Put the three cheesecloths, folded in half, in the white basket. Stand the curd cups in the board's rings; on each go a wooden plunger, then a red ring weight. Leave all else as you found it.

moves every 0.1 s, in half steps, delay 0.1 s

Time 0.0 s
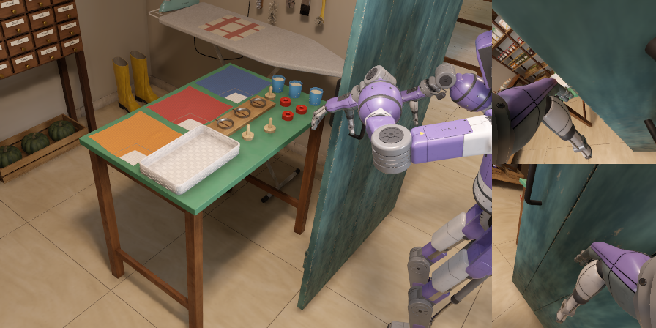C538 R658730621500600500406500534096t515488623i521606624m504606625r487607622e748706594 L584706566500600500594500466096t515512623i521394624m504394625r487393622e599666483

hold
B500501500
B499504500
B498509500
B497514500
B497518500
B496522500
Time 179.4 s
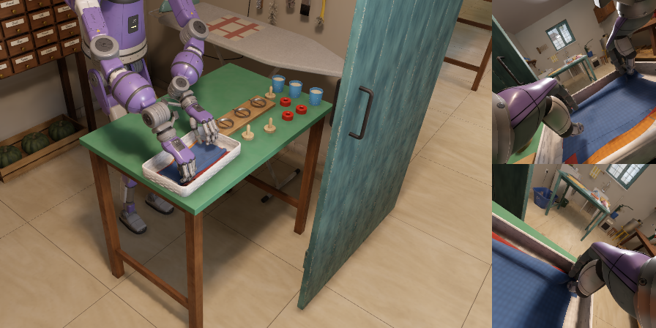C538 R464752558500600500578500438015t515533624i521563625m504564625r487562622e395676619 L478751605519592466428537558028t515475624i521432625m504432625r487431622e462691707

hold
Rt500501500
hold
R500496500 L502492501
R499486502 L504480505
R499474502 L509466511
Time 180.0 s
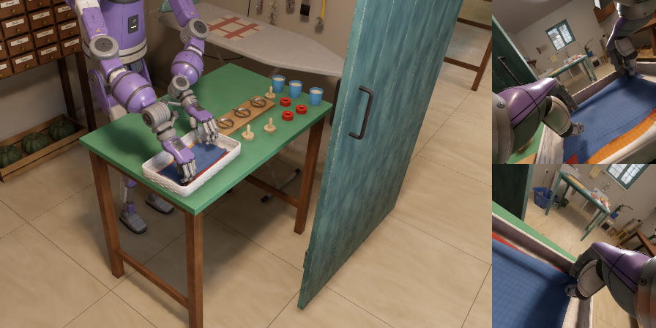C538 R464752558500600500578500438021t515529624i521564625m504565625r487565622e394676619 L478751605519592466428537558028t515475624i521432625m504432625r487431622e462691707

R496466505 L513456517
R494464508 L514452518502500501500
R490462510 L515454521505500504500e540480517
R489464515e459472478 L514462525509498504500
R485466524 L514464528511498505500
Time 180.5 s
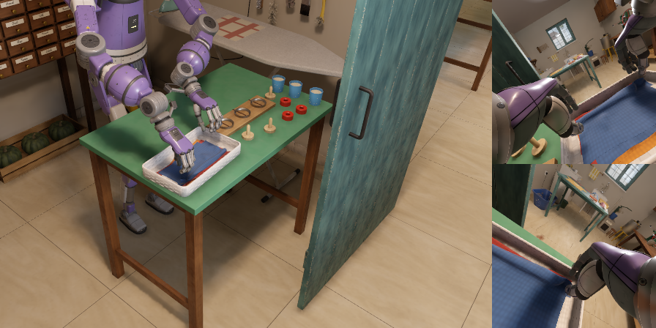C538 R463743560500600500578500438021t515529624i521564625m504565625r487565622e385671614 L481739610518593468427535559028t515475624i521432625m504432625r487431622e472689712

R478468533 L512468531511498505500
R475468541 L510468534511498505500
R474470546 L508474536511500505500
R473472547 L510478534511500505500
R475478541 L508484530508498506500
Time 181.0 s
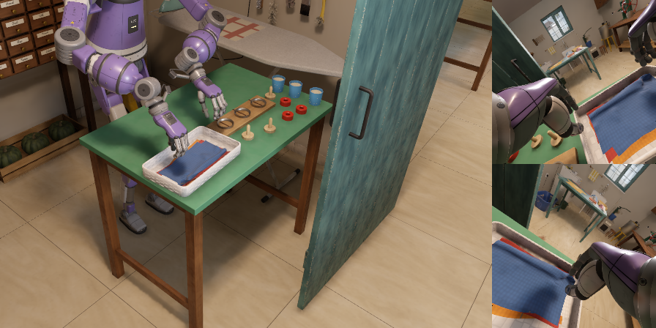C538 R457734570500600499578499437021t515529624i521564625m504565625r487565622e371665609 L484731620514596478425525561028t515475624i521432625m504432625r487431622e480685718

R481486533 L505488524505498504500
R489492522 L502494514503500502500
R495496511 L501498506
hold
hold
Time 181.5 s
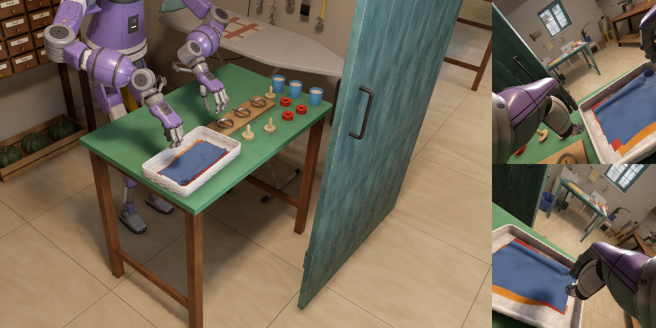C538 R453731577500600500578500438021t515529624i521564625m504565625r487565622e363664608 L485729624512598481424521561028t515475624i521432625m504432625r487431622e483684721

L500500500
Lt500501500i500498501
Lt500509501i501489502m500494501r501505498
Lt499522502i501479502m500482502r502521485
Lt500531500i502470499m501470501r502527467
Lt500528497i502474497m502469499r502522453
Lr501509464
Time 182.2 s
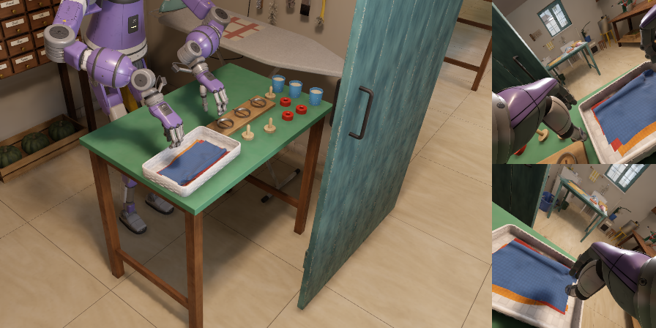C538 R453731576500600500578500438021t515529624i521564625m504565625r487565622e363664608 L485729624512598481424521561068t515495627i522410628m505414628r489452606e483684721

Li501494498
Lr500500494
Lr500499496
Li500497499
Lr500499498
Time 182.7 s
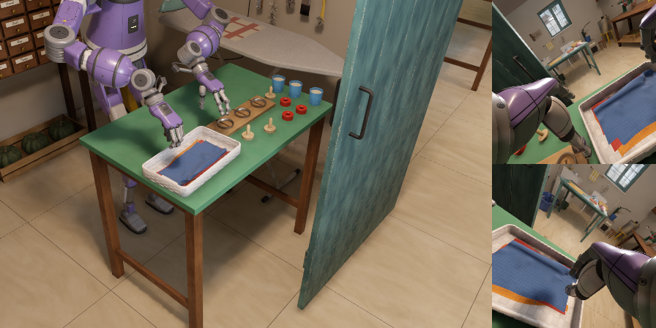C538 R453731576500600500578500438021t515529624i521564625m504565625r487565622e363664608 L485729624512598481424521561096t515512623i524398625m506394626r490461569e483684721

R500500500500498500500 L504500508500498500500t500490502i500503500m500505500
R499498504500494500500 L515498523502496501500t500490501i500510500m500510499e515494516
R500496510500490500500 L527496542503494502500t500492501i500510500m500511500e525492531
R502494514500486500500 L536496559506490502500t500496500i500506499m500505500e529494546
R503492517500482500500 L543498573506488505500t500496500i500501499m500505500e529496556
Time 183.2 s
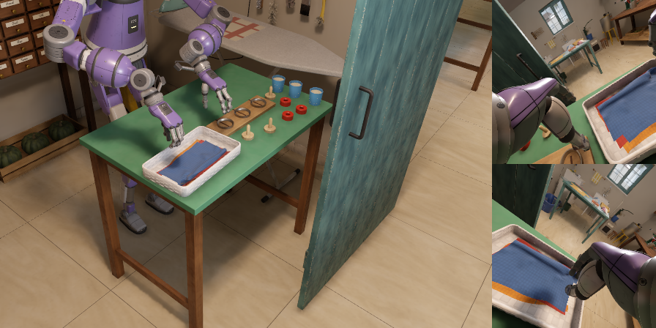C538 R453731577500600500581500441021t515529624i521564625m504565625r487565622e363663608 L488728629512598483422520559083t515502624i523407626m506403625r490460566e486683725

R500492517500482500500 L545496575506488505500t500496500m500502500r500500499e528494560
R500494517500482500500 L545496575506488505500t500487501i500505501m500507500r500500497e526492559
R501496516500482500500 L542498571506490505500t500498500i500501500m500501500r500500499e522492558
R503494517500480500500 L546500573506488505500t500502500r500500501e519490559
R503492517500480500500 L546498573506488505500m500499500e517486557
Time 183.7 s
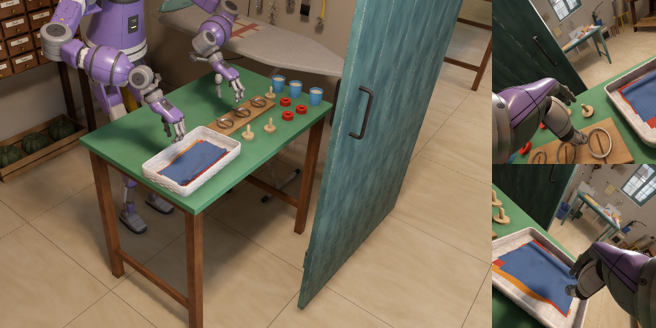C538 R454729582500600500589500455021t515529624i521564625m504565625r487565622e361662608 L500728649509599489415513551068t515493625i523411626m506410625r490460564e493681741

R501496518502482501500 L545500575506488505500i500499500e516486559
R501496518502482501500 L544500572508488503500
R504496518500482500500 L546500573508488503500
R504496518500482500500 L544500572506488505500
R504496518500480500500 L545500575504486505500
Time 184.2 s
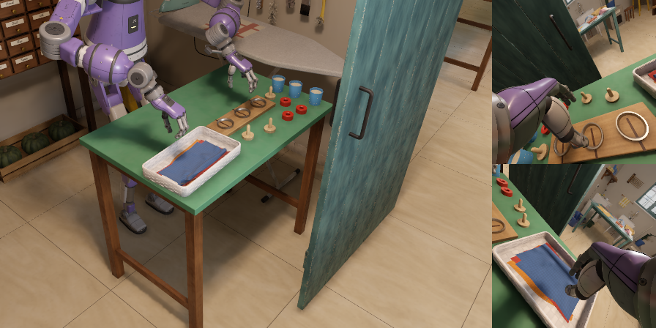C538 R454728587500600500596500472021t515529624i521564625m504565625r487565622e360661608 L512727669506600496410507542075t515498625i523409626m506409625r490460566e497678757

R504496518500480500500 L545502575502482504500e505480558
R505496521500482500500 L546502576502480501500
R505498521500482500500 L545502575502482501500
R505498521500480500500 L545504577500482503500
R506498519502482501500 L542506575500482503500
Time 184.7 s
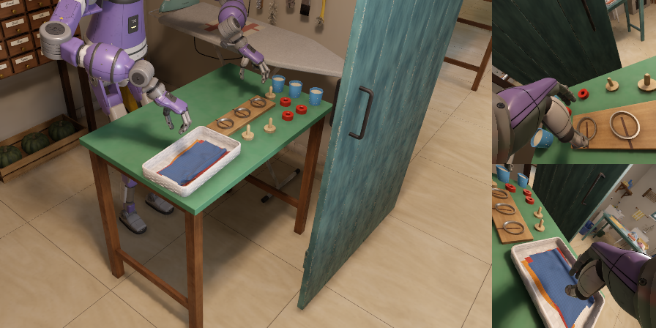C538 R456727592500600499599500489021t515529624i521564625m504565625r487565622e361661608 L524728689504600499404504527075t515498625i523409626m506409625r490460566e498674772

R506498519502482501500 L545506575500480503500
R504498518500482500500 L547508574500480503500
R503500520500482500500 L547508571502480501500e493476540
R505500521500480500500 L547510571502480501500
R506500519500480500500 L549510568500482503500
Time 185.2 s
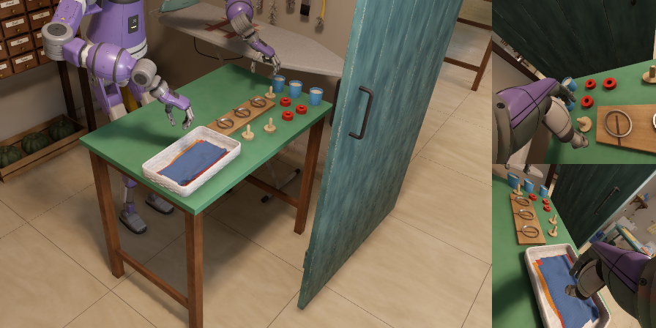C538 R457726596500600499600500505021t515529624i521564625m504565625r487565622e362662608 L535729707501600499401501512075t515498625i523409626m506409625r490460566e496669785

R506502519500482500500 L550516567500482503500
R507500518501484498500e511498498 L551518559500484500500
R505500516502484501500 L550524554501484498500
R505498514500488500500 L543524543501486498500
R505498511500490500500 L534520532500490500500
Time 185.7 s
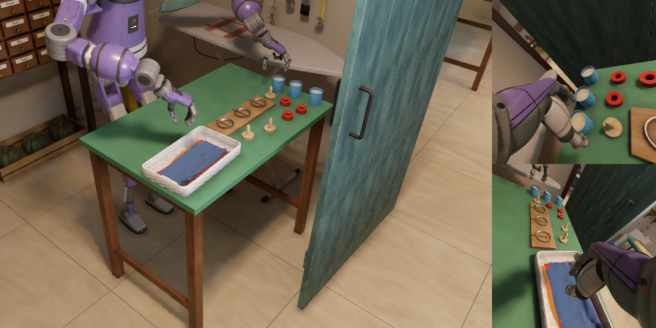C538 R458727602500600500597500523021t515529624i521564625m504565625r487565622e365662608 L550734726500600500400500494075t515498625i523409626m506409625r490460566e494667791

R502500507 L521512518500494500500
R502502501500498500500 L510506507
hold
R500500500
hold
